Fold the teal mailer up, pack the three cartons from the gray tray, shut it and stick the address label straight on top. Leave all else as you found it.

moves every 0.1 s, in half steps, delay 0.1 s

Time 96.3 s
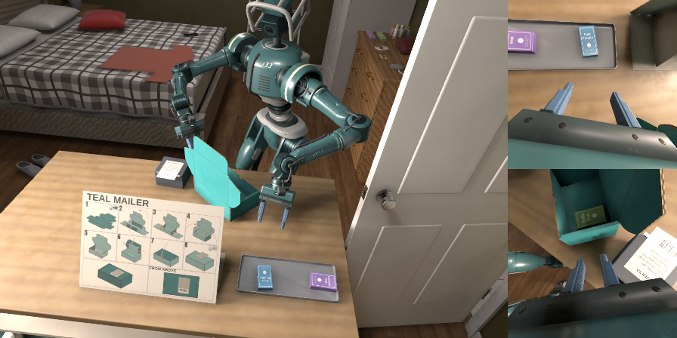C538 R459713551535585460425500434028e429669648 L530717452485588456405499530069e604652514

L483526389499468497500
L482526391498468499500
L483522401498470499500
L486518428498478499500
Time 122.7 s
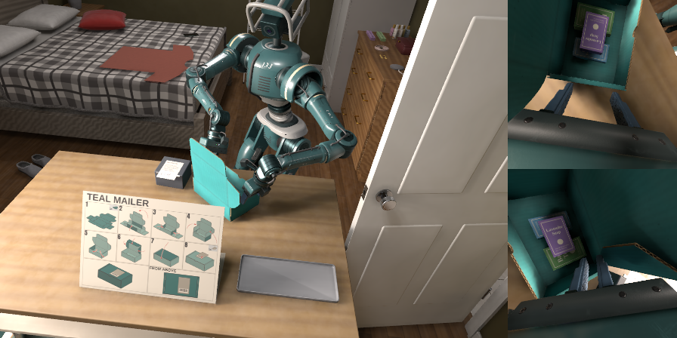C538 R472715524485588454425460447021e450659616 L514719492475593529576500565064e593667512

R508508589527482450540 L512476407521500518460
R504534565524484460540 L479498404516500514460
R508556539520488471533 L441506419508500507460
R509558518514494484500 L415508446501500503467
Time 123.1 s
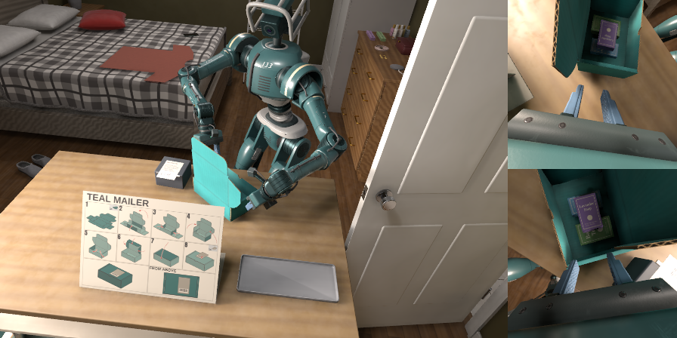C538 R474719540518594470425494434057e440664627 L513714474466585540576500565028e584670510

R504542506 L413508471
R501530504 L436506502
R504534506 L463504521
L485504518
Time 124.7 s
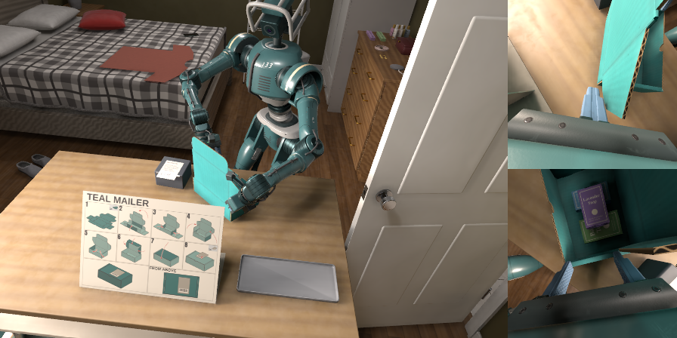C538 R474723540525593473426501433075e441669627 L497715472465585540576501565000e563673508

hold
L500502500
L505502504501498498500e515496499
L512502508500496500500
L518502515497494501500
L521502524495492503500
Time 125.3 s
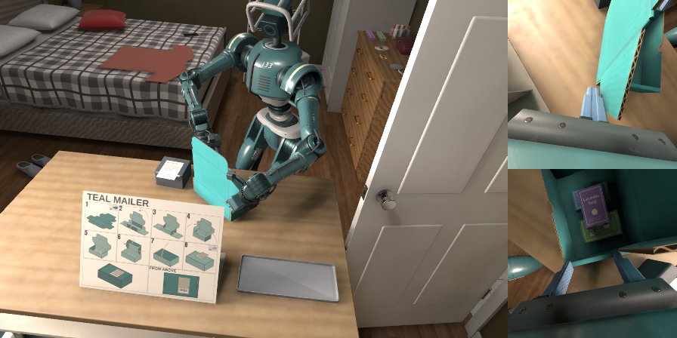C538 R474723540525593473426501433075e441669627 L498715473465585539575500566000e566673508

L524500536491492503500
L520500547485490508500
L511500556481488513500
L495502558476486515500
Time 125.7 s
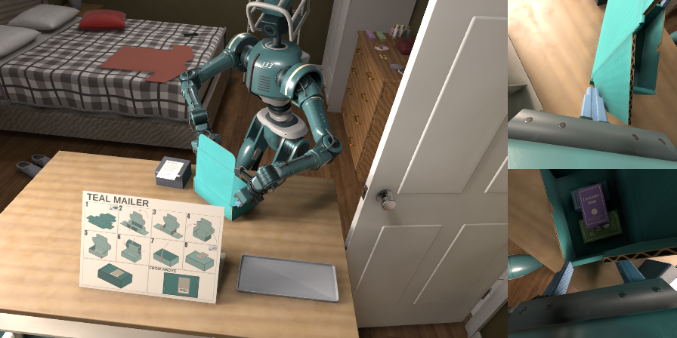C538 R475723540525593474426501433075e441669627 L503715479460587530570508571000e583672510

L482502553469482517500
L469502547463482517500
L459502539458484513500
L453502526455488508500
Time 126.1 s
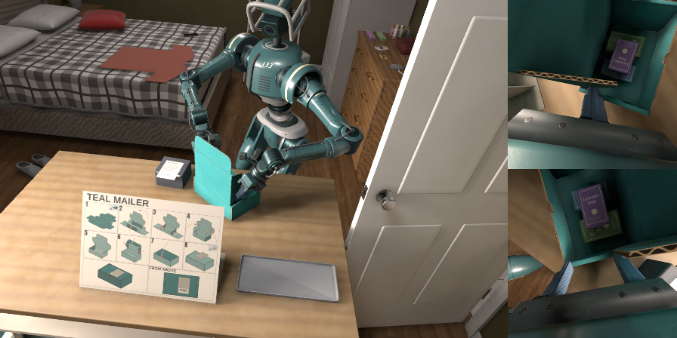C538 R474723540525593474425501433075e441669627 L500715491448585500557536574000e600663514

L453502514459492503500
L458500500470496502500
L465500490483498501500
L475500487
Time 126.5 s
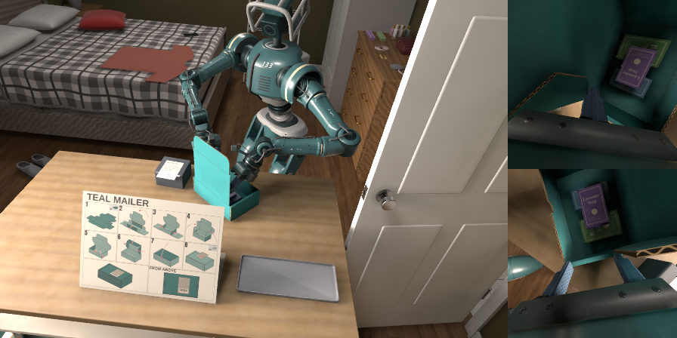C538 R474723540525593473425501434075e441669627 L492715494446581477553554566000e596668514

L485502489498500499500
L492502491
hold
L497502497
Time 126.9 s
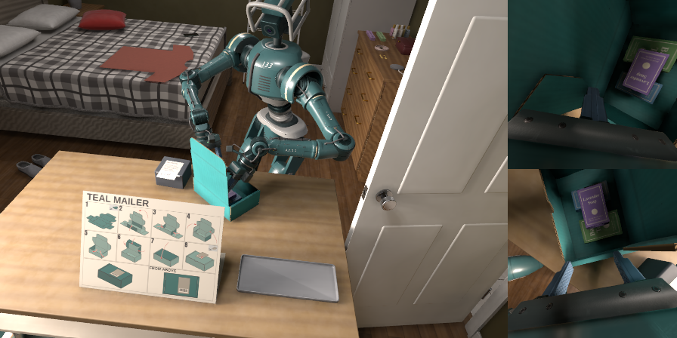C538 R474723540525593473425501434075e441669627 L489715492446580474553556564000e593672514

hold
hold
hold
hold
hold
L499502497
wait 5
L513500506508502496500
L533500515518504489500
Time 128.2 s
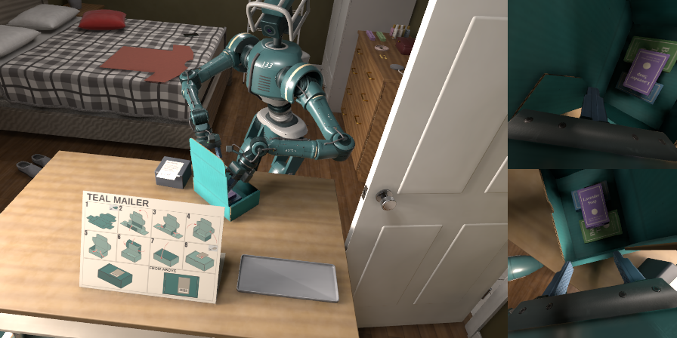C538 R474723540525593473425501434075e441669627 L489715492446581474553555564000e593672514

L559500524532510481500
L580500525542514474500
L594496510547516467500
L590486495543516466500
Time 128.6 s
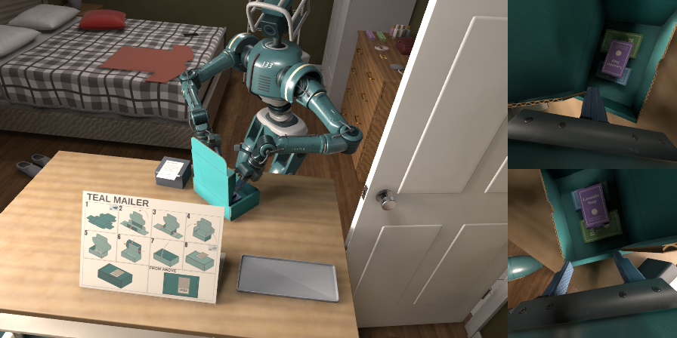C538 R474723540525593473425501434075e441669627 L502715497458591498564531570000e598664513

L566452491522510474500
L540416494498504482500
L509398499485500489500
L483396501482500490500
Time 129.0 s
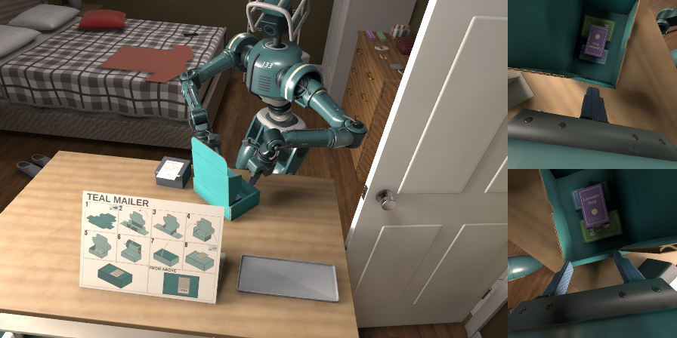C538 R475723540525593473425501434075e441669627 L514702496474596509571512569000e600657513

L458402505486500491500
L445406507487500494500e405524470
L440410509489500494500e400492471
L438414509490500492500e403464474
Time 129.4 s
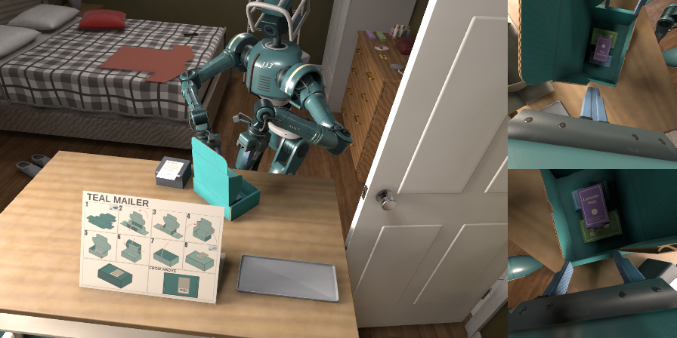C538 R475723540525593473425501434075e441669627 L504679498480598498572516568000e581661507

L432424507492500493500e403452480
L426440507492500493500e407446488
L424462506492500491500e415446495
L427480505494500492500e424450500
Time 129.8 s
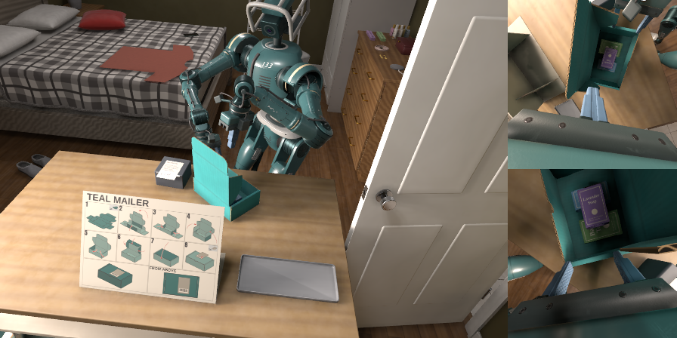C538 R475723540525593473425501434075e441669627 L490666500486599492573515567000e562650504

Re505510497 L442492502498500493500e446462503
L461498502499500496500e469472504
L481500500
hold
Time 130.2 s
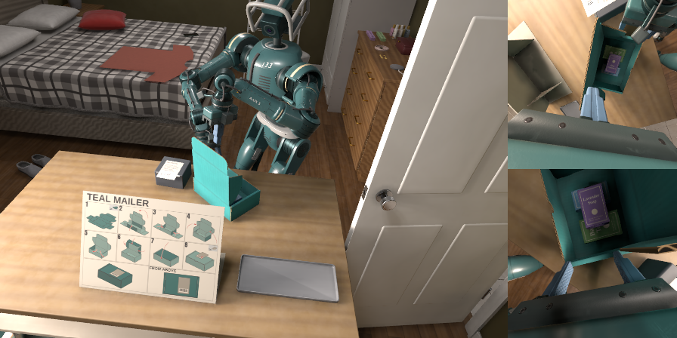C538 R475723540525593473425501433075e441669627 L481664501490599491574513566000e553644505

hold
hold
L496506492501500498500
L492512487503498497500e497492501
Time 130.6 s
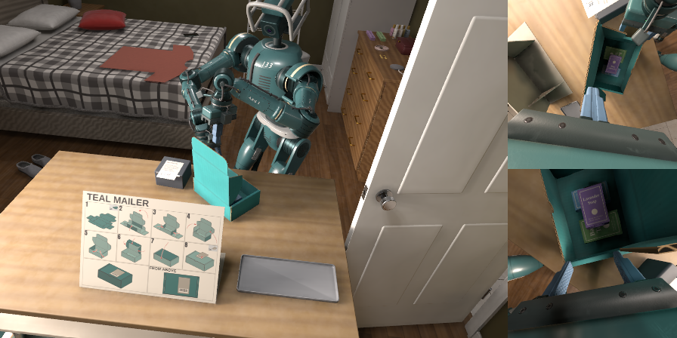C538 R475723540525593473425501433075e441669627 L481664501490599491573514566000e553644505

L484522480506498494500e491486503
L481526475506498494500e486484504
L489526484504498495500e493492502
L503522499e509496499
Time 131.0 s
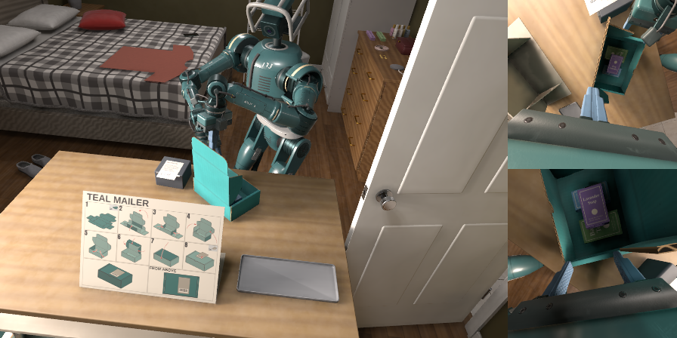C538 R475723540525593474425501433075e441669627 L478668497494600495573508568000e551642505

L517518512497500501500
L526512522496500505500
L533518528496500507500
L535526529494500506500
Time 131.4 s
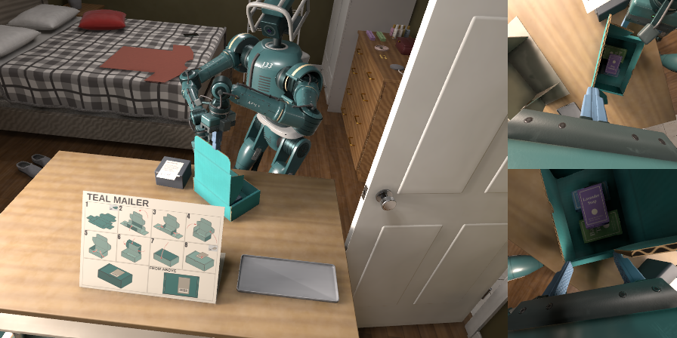C538 R475723540525593473425501433075e441669627 L482670500491599492573512568000e555642505

L535538529494500506500
L533550526494500504500
L528564522494500504500
L522570516496500505500
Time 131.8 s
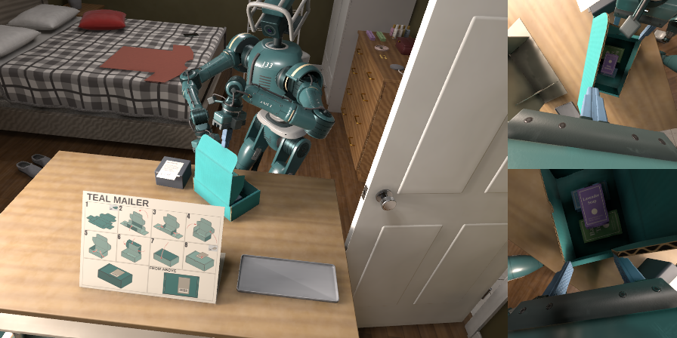C538 R474723540525593473425501433075e441669627 L489674507486598486572520567000e566644504

L517564512496500505500
L514558509496500505500
L506556502497500503500
L501550496497500503500
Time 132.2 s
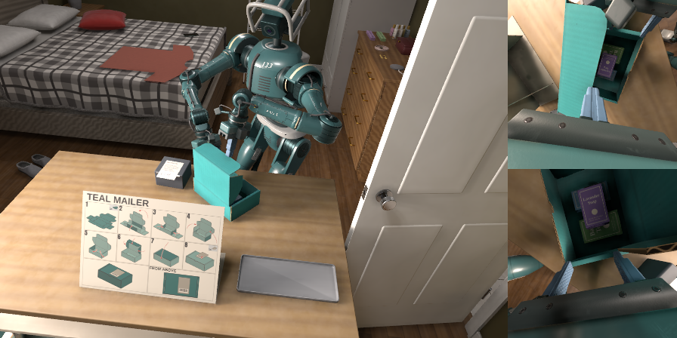C538 R475723540525593473425501433075e441669627 L492686510481597483571525566000e573649504

L500536494
L499522496497500501500
L499512496
L499508496
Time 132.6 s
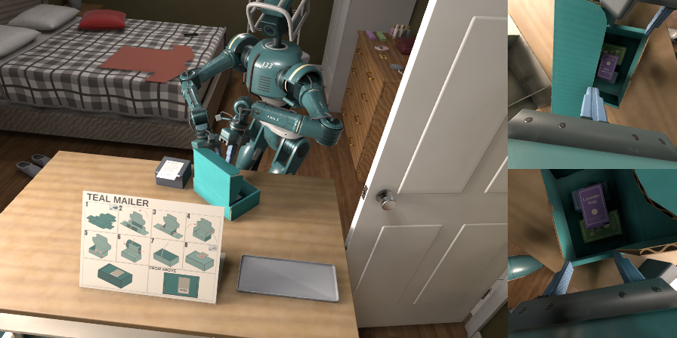C538 R475723540525593473425501433075e441669627 L492692510480596481570528565000e575651505

hold
hold
L499488496501500498540
L499470496504500495540
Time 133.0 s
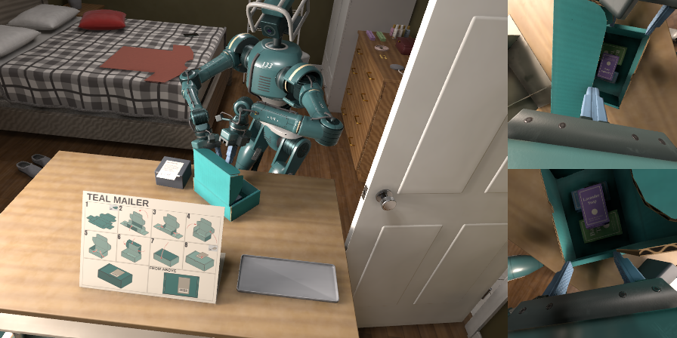C538 R475723540525593473425501433075e441669627 L492692510480596481570528565000e575651505

L496442492506500494540
L491422490510500491540
L479416480511500487534
L465424467513500486500
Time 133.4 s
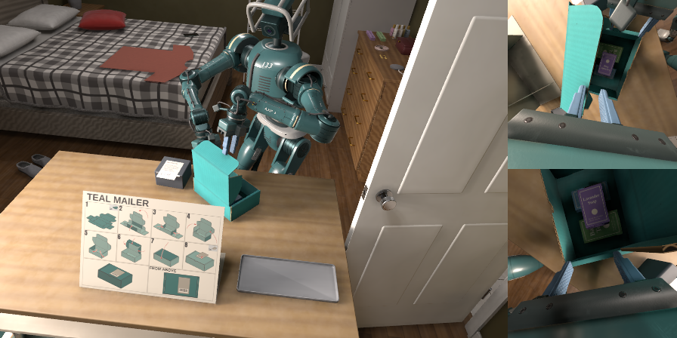C538 R475723540525593473425501433075e441669627 L491679508485598486572520567030e571648504

L451450456513500486500e421470503
L444478447513500486500e422466507
L441508442511500487500e427476511
L448528449510500489500
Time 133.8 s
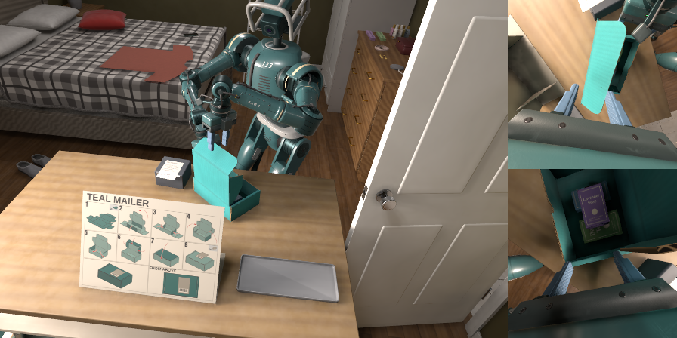C538 R475723540525593473425501433075e441669627 L479670498497600497573504568050e551640505

L477542475
L509544505
L528546522500498500500
L530546525
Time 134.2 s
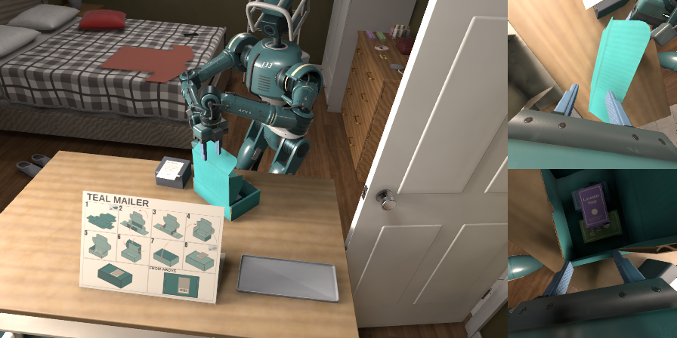C538 R475723540525593473425501433075e441669627 L478677497500600500573500568050e549642506

L523550520
L518552517
L520550517
L525546521
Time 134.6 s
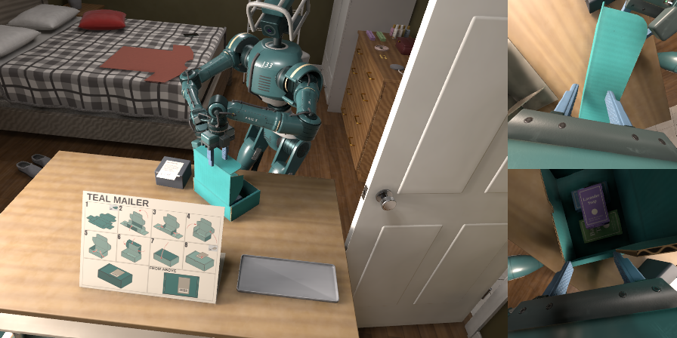C538 R475723540525593474425501433075e441669627 L483687501500600500573500569050e555647504

L531542527
L536542531
L537548534499500502500
L538556532496500505500
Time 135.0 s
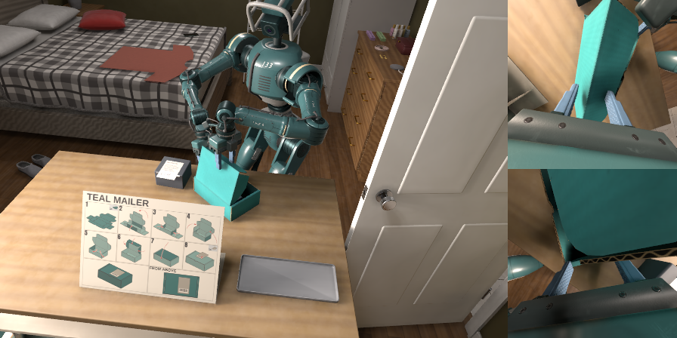C538 R475723540525593473425501433075e441669627 L489694508500600500573500569050e563650504

L532560525487500513500
L527562520478500522500
L522562516468500532500
L518558515464500537500
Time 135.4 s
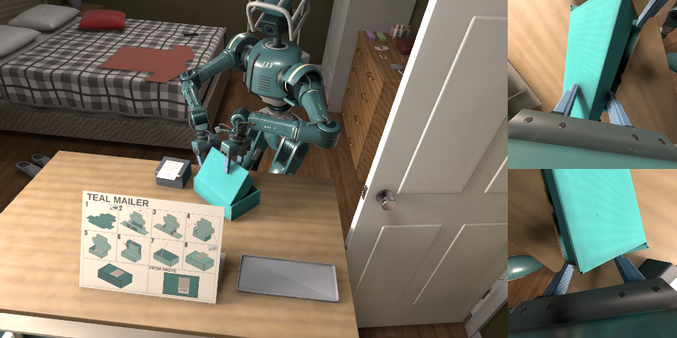C538 R475723540525593473425501433075e441669627 L496707514484597485571522567051e578654505

L515554511468500533500
L510546508473502529500
L506534502480502521500
L502522501487500513500
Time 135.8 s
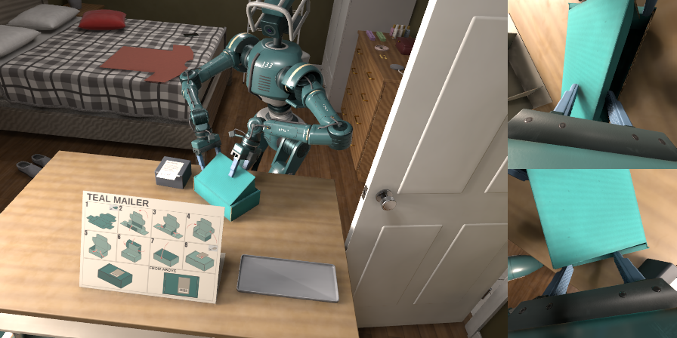C538 R475723540525593473425501433075e441669627 L499715516465588467564548560051e587656508

L501512498494500506500
hold
hold
hold
L499504497506500494500
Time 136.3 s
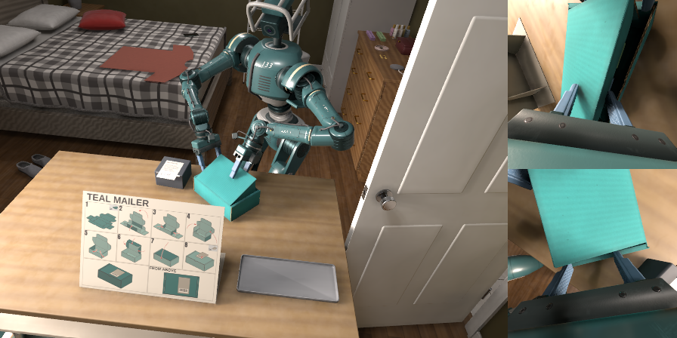C538 R475723540525593473425501433075e441669627 L499717516461585464562553558051e589657508

L501504498513500487500
L503504499521500475500
L504506501528500467500
L504508501534500463500
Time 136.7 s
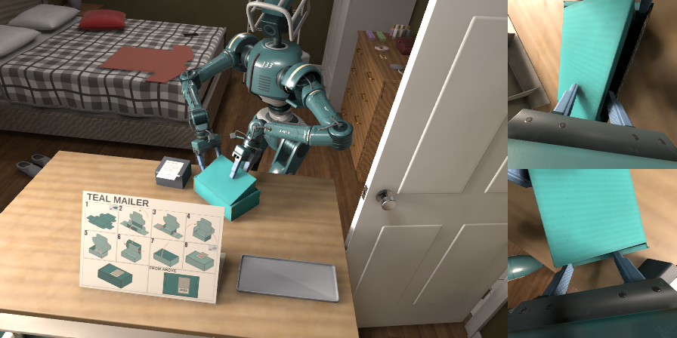C538 R475723540525593473425501433075e441669627 L499716517471592473567540563051e585657507

L505514504537500460500
L504522501539500460500
L504530501536500463500e441508493
L504534501526500473500
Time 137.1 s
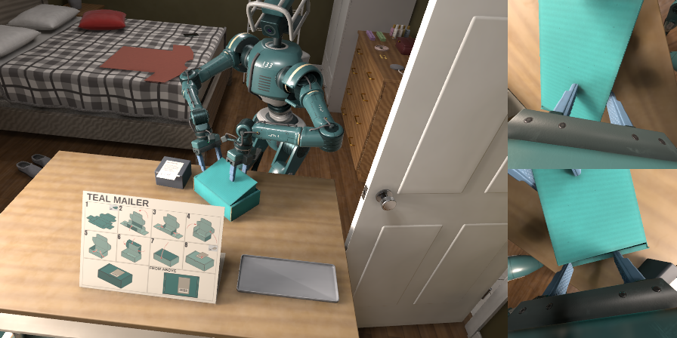C538 R475723540525593473425501433075e441669627 L500718518494600494573509568053e577658506

L504536501514500484500
L502530501
L504526501
R499502497500500500500 L499502497500500500500
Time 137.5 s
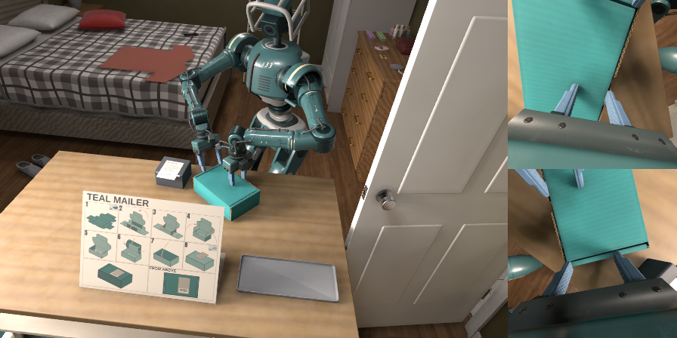C538 R475723540525593473426501433075e441669627 L501723518505600505573493568049e572659505

hold
hold
hold
hold
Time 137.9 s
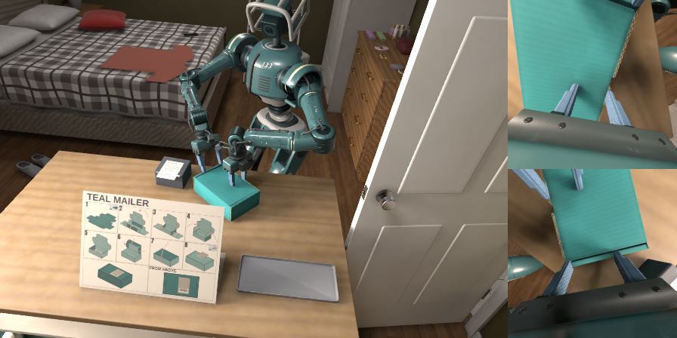C538 R474723540526593473426501433076e441669628 L501723518505600504573493568050e572659505

hold
L500506500503500499500
L500508500
L502512501503500497500
L502514501
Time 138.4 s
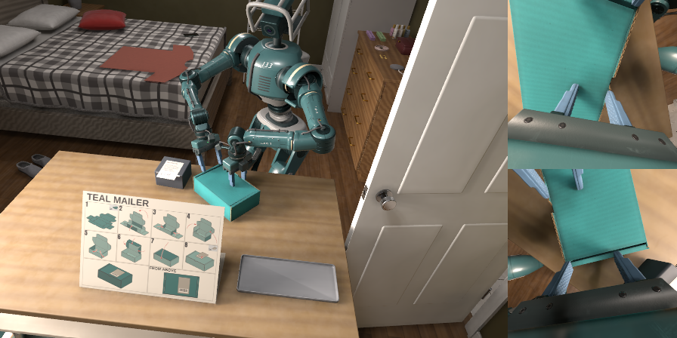C538 R474723540525593473426501433076e441669628 L501723518505600505573493568050e572659505

hold
hold
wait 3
R501488498500500500460 L502498501503502497503
R497468503502502501460 L498480499505500497500
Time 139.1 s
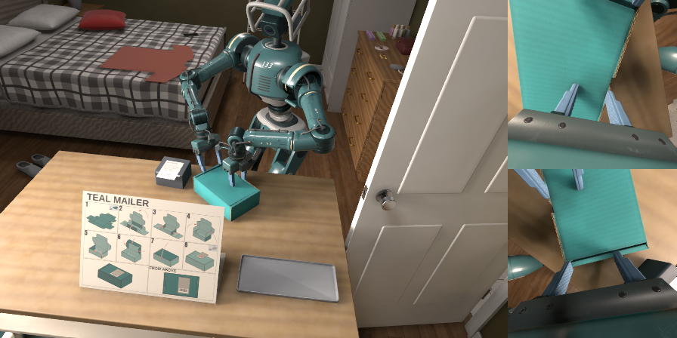C538 R474723540525593473426501433076e441669627 L501723518505600505573492568050e572659505

R478446520506512502460 L481460494513488500500
R456436544509522503460 L464448488523472501500
R434442564515532507460 L445458481534460501500
R423454578518540508460e456458557 L434472478540454501500
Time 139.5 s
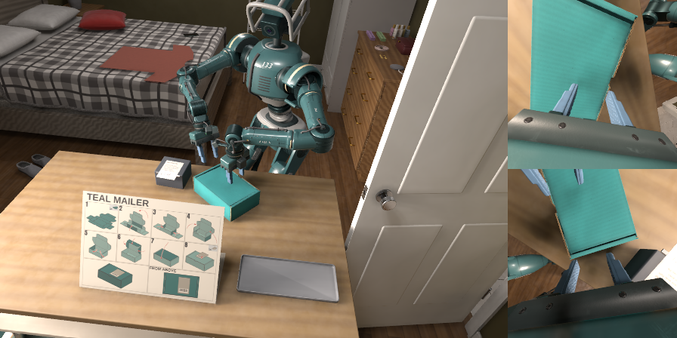C538 R470714545522594475421502439046e437664631 L498716517505599515566486574053e570658505

R417458584521544507463e458458562 L430480476542452501500
R416458588521544507500e462456563 L429480474541452503500
R416458588521544507500 L427480471541450503500
R417458588521542507500 L427478471541450503500
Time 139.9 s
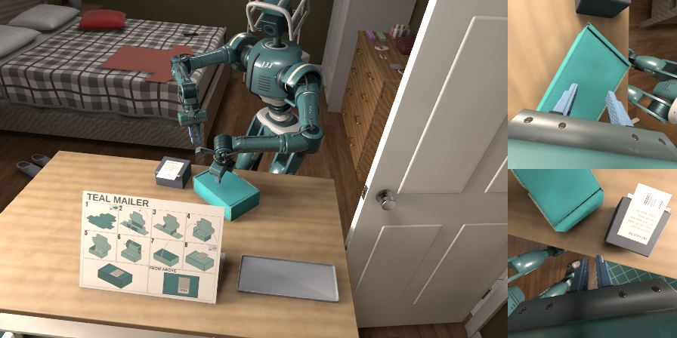C538 R454704562510598483406504466010e428655643 L483710512494590543539462584053e560660505

R418458586521542507500 L427478471541452503500
R424460582521540507500 L432480471537456502500
R441470562515532505500 L447486476529464501500
R461482542511520504500 L465490484519476500500
